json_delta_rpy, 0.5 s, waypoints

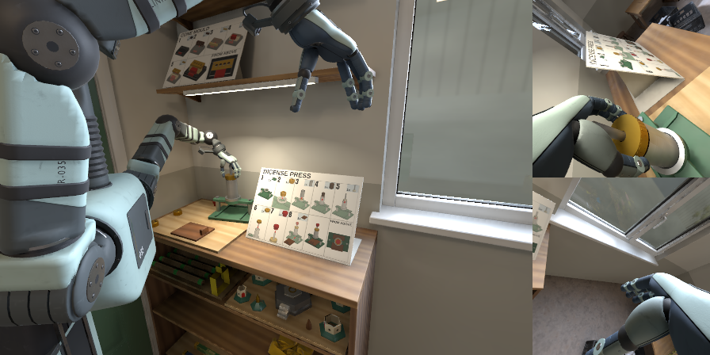R 474 -207 511, 0 0 -100, 100 0 0, 81, tips 13 -10 103, 18 89 104, 3 90 105, -11 90 102. L 376 575 217, -1 -2 -100, -83 56 0, 57, tips 12 -6 104, 21 -74 105, 6 -76 106, -9 -37 46. Base. Camera 297 -560 507, 21 94 -26, 97 -23 -5

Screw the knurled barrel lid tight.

{"right": {"position": {"x": -0.2, "y": -1.0, "z": 0.0}}, "left": {"position": {"x": 5.8, "y": -4.2, "z": 1.7}, "rotation": {"roll": 0.6, "pitch": 0.1, "yaw": 59.3}, "grip": 0.84, "thumb": {"thumb_x": 0.5, "thumb_y": 7.2, "thumb_z": 0.0}, "index": {"index_x": -1.1, "index_y": -5.7, "index_z": 0.1}, "middle": {"middle_x": 0.0, "middle_y": -3.0, "middle_z": 0.0}, "ring": {"ring_x": 0.0, "ring_y": 2.4, "ring_z": 7.5}}}
